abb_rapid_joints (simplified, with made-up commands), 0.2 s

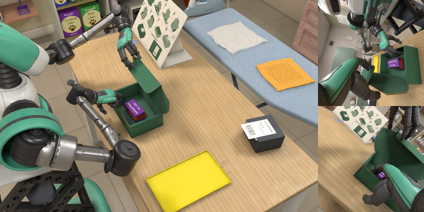R joints 66 19 -86 127 11 -101 84, 375 71 43, 20 3 -98, 97 16 20, 58, tips 15 10 124, 24 83 125, 7 83 125, -10 40 66, -22 39 60. L joints 63 33 -27 82 110 -99 -104, 524 118 206, 31 -56 -77, 73 66 -19, 73, tips 15 -2 124, 23 -90 125, 6 -91 125, -10 -40 66, -21 -39 60. Torso joints 233. Base. Camera 131 -896 1026, 31 63 -71, 88 -47 -3
T_ROB_R: MoveAbsJ [65.6,18.8,-86.5,126.7,11.4,-101.2,83.7], v10, fine, tool0;
T_ROB_R: g_MoveTo 58.4;
T_ROB_R: Set_thumb [14.6,9.9,124.2];
T_ROB_R: Set_index [24.0,83.3,125.2];
T_ROB_R: Set_middle [6.6,83.2,125.4];
T_ROB_R: Set_ring [-9.8,40.0,66.0];
T_ROB_R: Set_little [-21.7,39.5,59.6];
T_ROB_L: MoveAbsJ [63.1,33.1,-26.6,82.1,109.8,-99.3,-103.9], v10, fine, tool0;
T_ROB_L: g_MoveTo 73.1;
T_ROB_L: Set_thumb [14.6,-2.4,124.3];
T_ROB_L: Set_index [23.4,-89.5,125.5];
T_ROB_L: Set_middle [6.3,-91.4,125.1];
T_ROB_L: Set_ring [-9.7,-40.3,66.3];
T_ROB_L: Set_little [-21.5,-38.9,60.1];
Set_torso [233.4];
Set_base [0.0,0.0,0.0];

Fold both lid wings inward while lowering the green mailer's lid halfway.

T_ROB_R: MoveAbsJ [64.8,19.4,-86.8,126.0,11.5,-99.6,84.2], v30, fine, tool0;
T_ROB_R: g_MoveTo 58.8;
T_ROB_R: Set_thumb [14.6,10.0,124.2];
T_ROB_R: Set_index [24.0,83.5,125.2];
T_ROB_R: Set_middle [6.6,83.3,125.4];
T_ROB_R: Set_ring [-9.9,39.8,67.1];
T_ROB_R: Set_little [-21.6,39.5,59.3];
T_ROB_L: MoveAbsJ [60.7,32.6,-25.2,79.9,112.6,-97.8,-101.7], v50, fine, tool0;
T_ROB_L: g_MoveTo 72.7;
T_ROB_L: Set_thumb [14.7,-2.3,124.3];
T_ROB_L: Set_index [23.4,-89.1,126.3];
T_ROB_L: Set_middle [6.3,-91.9,125.1];
T_ROB_L: Set_ring [-10.5,-40.4,66.3];
T_ROB_L: Set_little [-21.2,-39.0,60.4];
